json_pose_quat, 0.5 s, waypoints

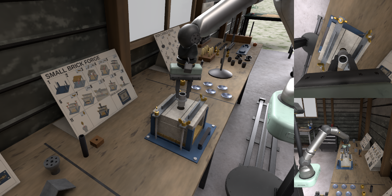R 468 356 192, 0 0 -100, 87 49 0, 29. Base. Camera 260 964 556, 45 -73 -52, -85 -52 0
{"arm": {"position": [0.468, 0.356, 0.192], "rotation": [0.000, 0.507, 0.862, 0.001], "gripper": 0.029}, "base": [0.000, 0.000, 0.000]}

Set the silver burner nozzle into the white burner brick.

{"arm": {"position": [0.468, 0.355, 0.176], "rotation": [0.001, 0.503, 0.864, 0.000], "gripper": 0.000}, "base": [0.000, 0.001, 0.000]}
